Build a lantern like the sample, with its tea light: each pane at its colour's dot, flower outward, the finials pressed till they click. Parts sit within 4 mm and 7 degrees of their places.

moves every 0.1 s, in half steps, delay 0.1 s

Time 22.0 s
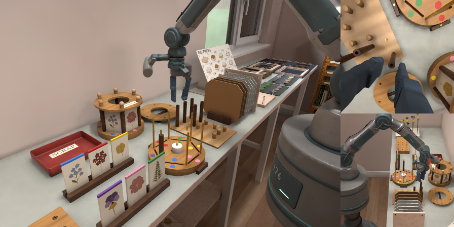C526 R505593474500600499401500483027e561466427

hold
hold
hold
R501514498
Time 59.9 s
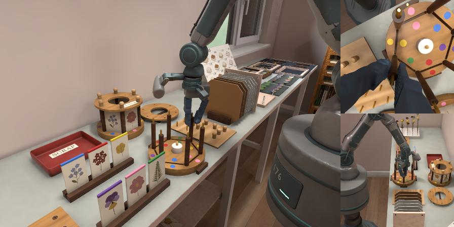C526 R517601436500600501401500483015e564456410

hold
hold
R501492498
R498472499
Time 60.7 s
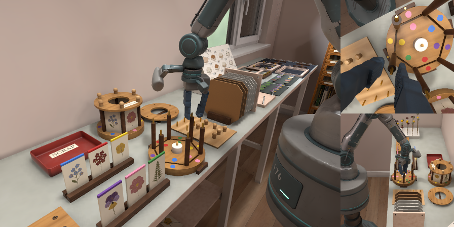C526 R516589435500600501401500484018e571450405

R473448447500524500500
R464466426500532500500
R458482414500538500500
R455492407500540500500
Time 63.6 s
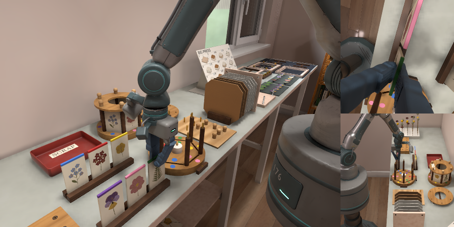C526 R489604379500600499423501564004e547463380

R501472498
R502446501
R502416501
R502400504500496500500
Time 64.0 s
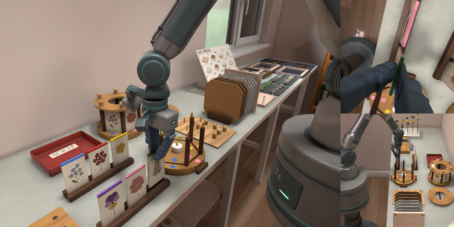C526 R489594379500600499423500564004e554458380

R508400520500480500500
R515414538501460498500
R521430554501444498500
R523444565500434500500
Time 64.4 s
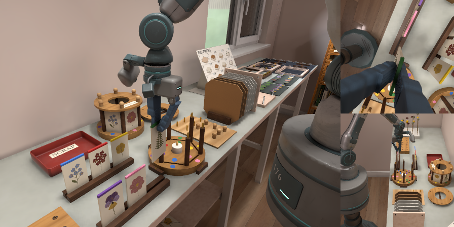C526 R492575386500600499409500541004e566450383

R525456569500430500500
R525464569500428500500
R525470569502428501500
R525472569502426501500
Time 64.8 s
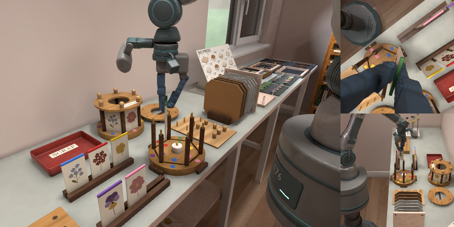C526 R497567401500600499401500489004e573447389

R526476567503426500500
R525480569501426498500
R525484569500426500500
R525486569500426500500
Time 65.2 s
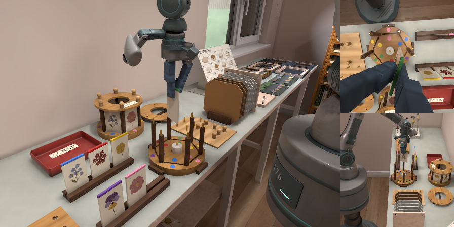C526 R501564415500600499417500444004e576445392

R528492568502426501500
R528498568502428501500
R526508564501430498500
R521518557501436498500
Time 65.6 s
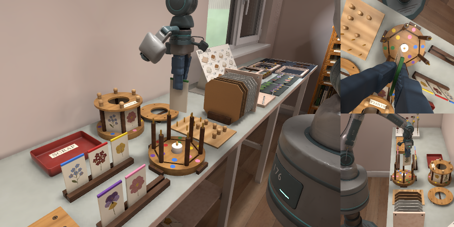C526 R506563430499600499458499409004e579445397

R514526536501458498500
R509528516502480501500
R506516502
R504504498
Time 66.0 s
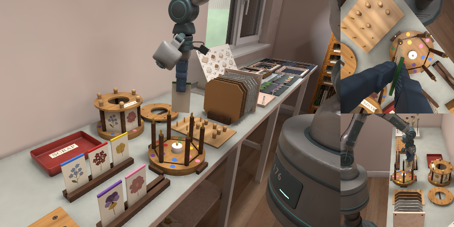C526 R508569437500600499484499401004e577447402

hold
hold
R501508498
R503520500
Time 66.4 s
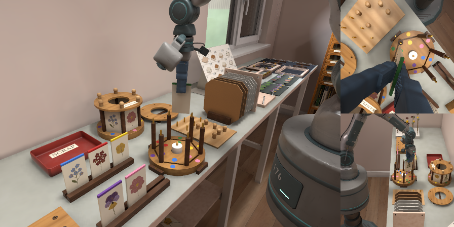C526 R508570437500600500483500401004e576447402

R503532500
R501542498500500500500
R502566497
R502586497
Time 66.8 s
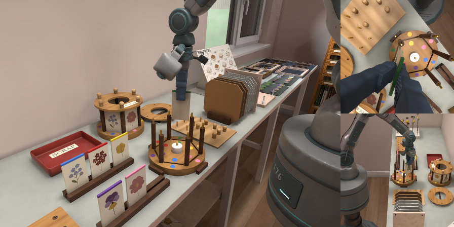C526 R508580437500600499483499401004e570451405

R504586498
R503570500
R504550498
R502534497
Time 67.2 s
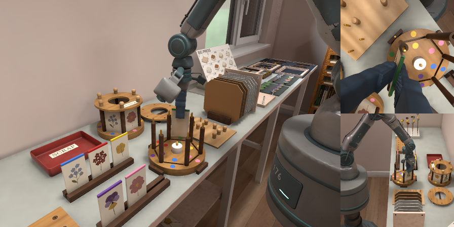C526 R508597437500600499483499401004e562458410

R502524497
R501520498
R503510500501500498500
R502502501503500500510
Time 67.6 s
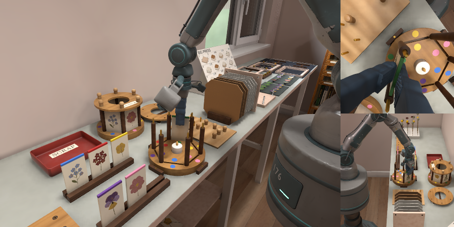C526 R508602437500600500483500401004e559460411

R503498500503500500503
hold
hold
R501496498
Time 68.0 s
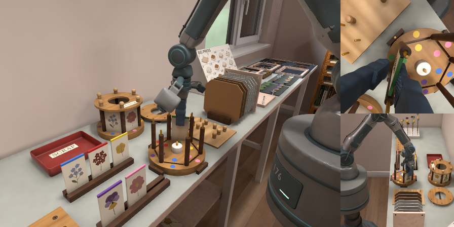C526 R508602437501600501483501401016e559460411

hold
hold
hold
hold
hold
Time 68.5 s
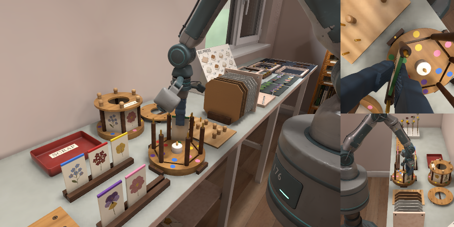C526 R508602437501600501483501401008e559460411

R501496498
R501492498
R503488500
R504484498
R502480497
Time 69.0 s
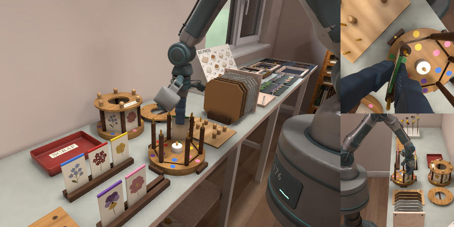C526 R508600438501600501483501401008e559460411

R502476497
R501472496
R502466494500500500510
R500462493
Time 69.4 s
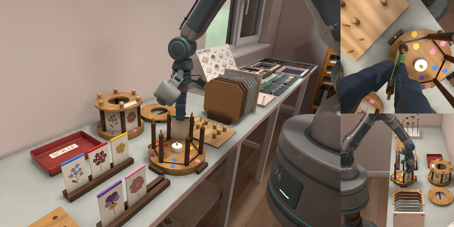C526 R508594437501600501483501401008e563456408

R495458489500498500500
R476454478500486500500
R454454468500472500500
R437464458500460500500
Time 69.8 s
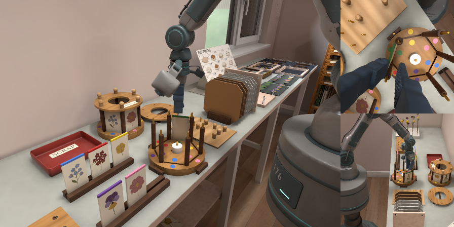C526 R505586434500600501490501400018e565454405

R427476451500454500500
R422486448499452502500
R420492447497450500500
R420500447497450500500
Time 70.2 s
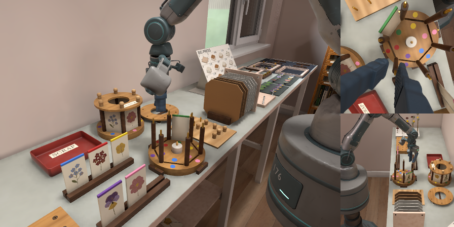C526 R486582422500600501529500404018e557457399

R420506447499450502500
R420512447499452502500
R424516449499452502500
R428528452499456502500
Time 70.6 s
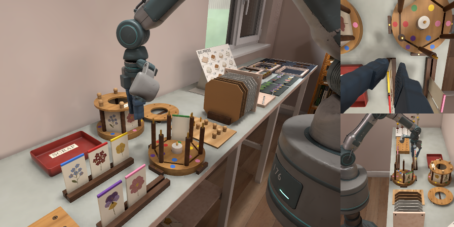C526 R469585411501600500562500421018e546466395

R438536459499462502500
R461536472499476502500
R483528486499488502500
R496514495
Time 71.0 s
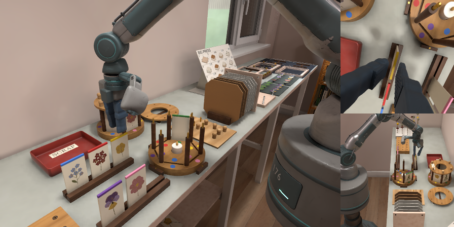C526 R460592405501600499576499435018e539473393

hold
hold
hold
R503514500502498501500
R501532498502496501500
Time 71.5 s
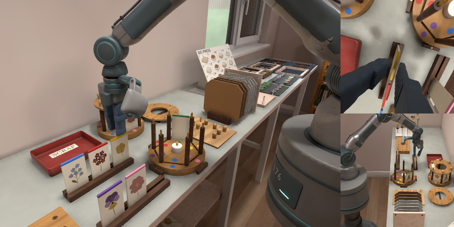C526 R459593404500600499576499435018e538475393

R501540498
R500536500
R502528501
R502520501500500500482
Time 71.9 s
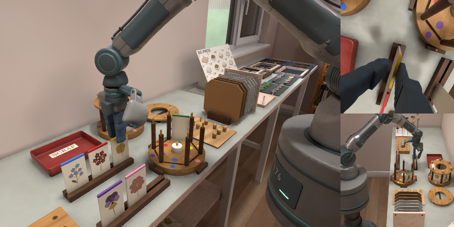C526 R459601404500600500577500437018e535478393

R500510500
R501502498
hold
R501494498
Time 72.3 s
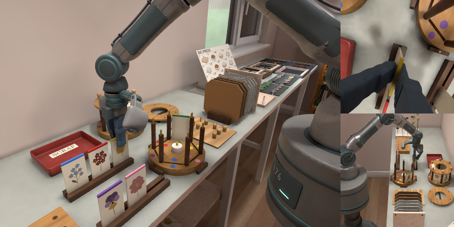C526 R459604405500600500577500437004e534480394

R501474498
R503448500
R509420501502498501500
R515402503502494501500
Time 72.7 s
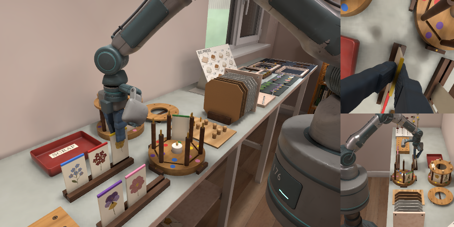C526 R459597405500600500578500437004e535478393

R530398506500488500500
R545404512500480497500
R561416518500472497500
R573426522501466498500
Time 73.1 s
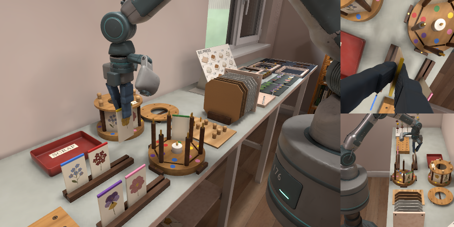C526 R468575408500600500586500449004e550462393

R585440525500464500500
R591450527501460498500
R594460529501458498500
R594468529500456497500
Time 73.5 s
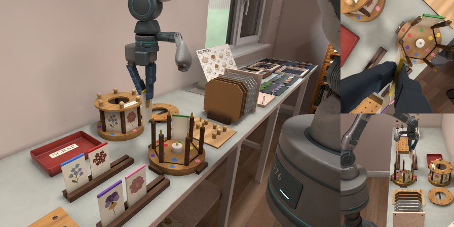C526 R486564414499600500597501476004e567450393

R597478529500456497500
R599486530501456498500
R601494530501456498500
R600502528501456498500
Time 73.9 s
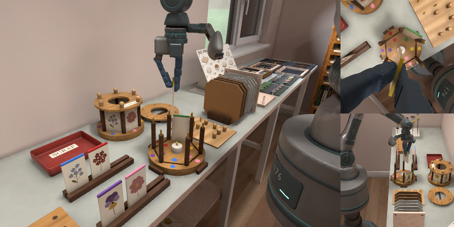C526 R504561420499600500600501505004e579445393

R591518527501458498500
R579530523501464498500
R551534514501478498500
R524530504501490498500
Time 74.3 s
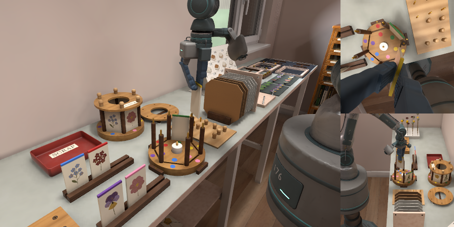C526 R522565426499600499594501533004e589441393

R507518500
hold
hold
hold
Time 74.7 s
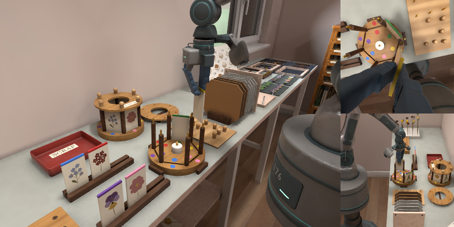C526 R523569426500600500594500535004e588442395

R500508500
R499520502503502500500
R500532500
R503542500
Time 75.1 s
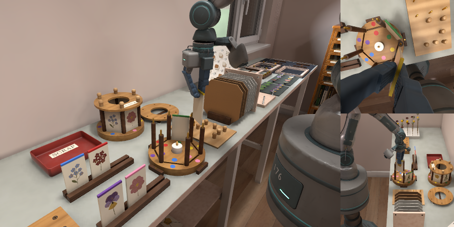C526 R523572427500600501594500534004e586442395

R503566500
R504586498
R502586497
R502572497
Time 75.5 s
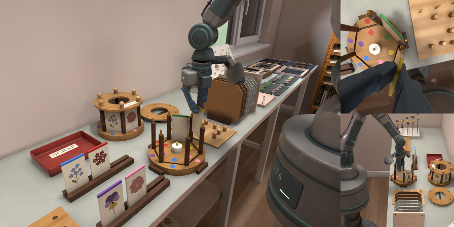C526 R523588427501600501594499534004e577447400

R504552498
R503534500
R503524500
R501520498
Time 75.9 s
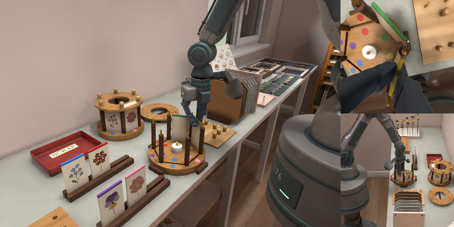C526 R523599427500600501594499534004e568452404

R501512498499500502500
R501502498499500504510
R501498498500500503503
hold
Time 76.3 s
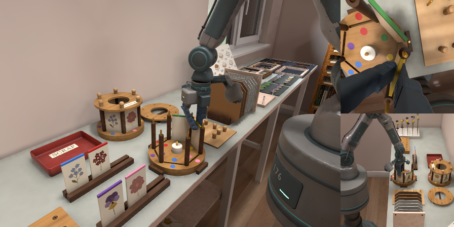C526 R523602427498600501594501534009e566454406

hold
hold
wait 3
R501496498
R502492497
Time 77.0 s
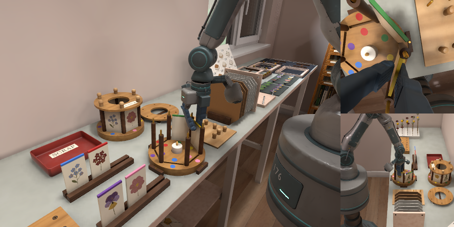C526 R523602427499600501594501534008e566454406

R504488498
R503486500
R503480500
R501476498
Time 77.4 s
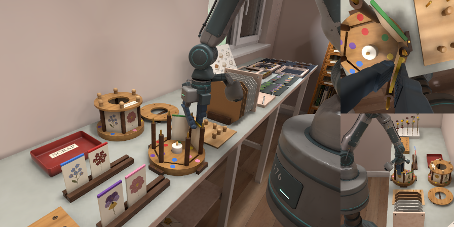C526 R523599427499600501594501534008e568452405

R506470499
R507468500500500500524
R506464502500502500500
R504462501500508500500
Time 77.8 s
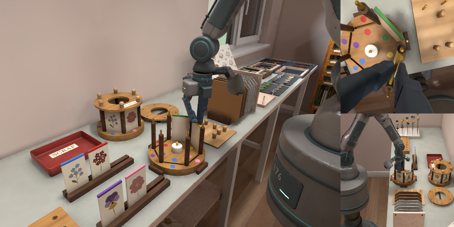C526 R524593427499600501594501534018e573449403

R497466505500530500500
R488476506500556500500
R483484510500570500500
R480488511500576500500
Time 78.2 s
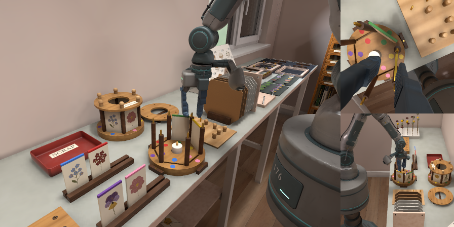C526 R521587429499600501600501499032e575448401

R482490512500578500500
R483492510500578500500
R481494509499578502500
R481496509499578502500
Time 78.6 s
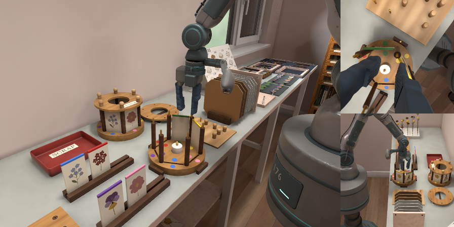C526 R518586431500600501587501450032e574449402

R480498511500576500500
R480500511500576500500
R480502511499578502500
R483504510499578502500
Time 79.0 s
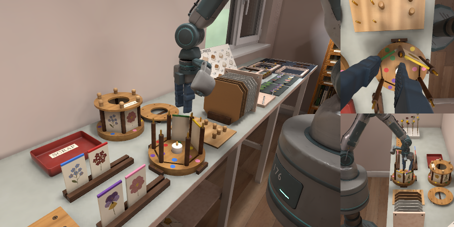C526 R512587434500600500539500408032e570451405

R483506510500576500500
R484508509502570501500
R488512506500552503500
R493514503500532503500
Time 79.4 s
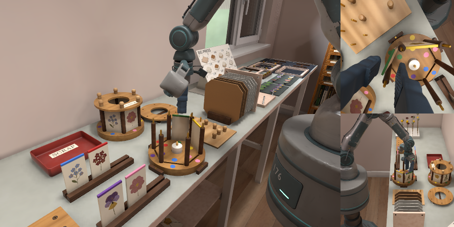C526 R509589436500600500490500401032e566454407

R497508500500514500500
R501500498500504500500
hold
hold
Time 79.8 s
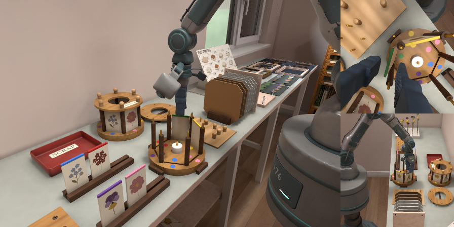C526 R508590436500600500483500401032e565455407

R501516498
R501532498
R501540498
R502536497
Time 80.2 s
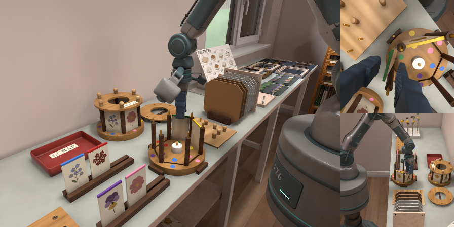C526 R508596436500600500483500401032e562457409

R504530498
R503522500
R503510502
R502502504
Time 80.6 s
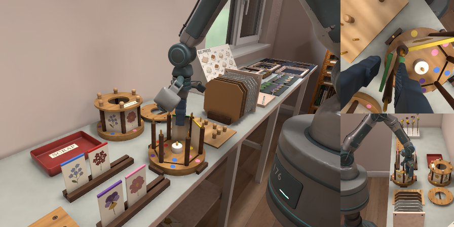C526 R508602436500600500483500401032e559460411

hold
hold
R503496500502500501468
hold
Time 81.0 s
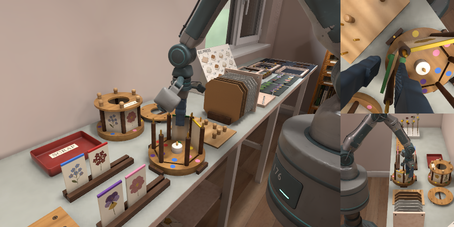C526 R508602437500600500483500401032e559460411

hold
hold
hold
hold
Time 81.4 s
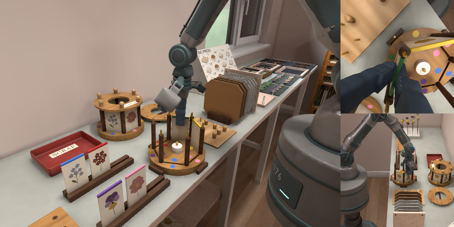C526 R508602437500600500483500401004e559460411

hold
hold
R502498501503500500510
R502498501503500500503
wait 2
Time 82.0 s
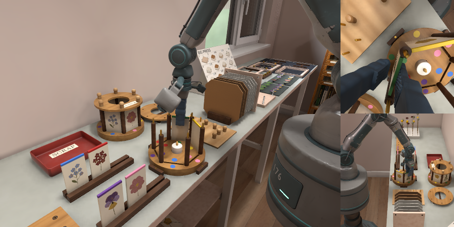C526 R508602438500600501483501401008e559460411

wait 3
R501496498
R501492498
R502488497
R504484498
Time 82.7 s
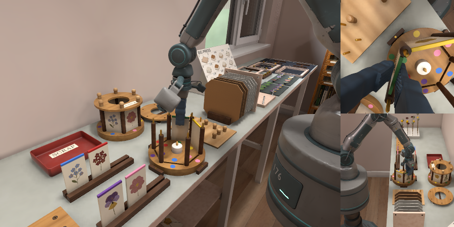C526 R508601437500600501483501401008e559459410

R504480498
R501476498
R501472496
R500466493500500500510
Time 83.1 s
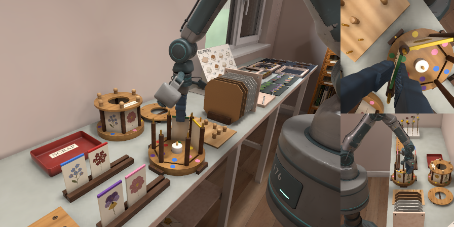C526 R508597437500600501483501401008e561458409

R500460490
R499456484500496500500
R488454462500486500500
R475456434500474500500
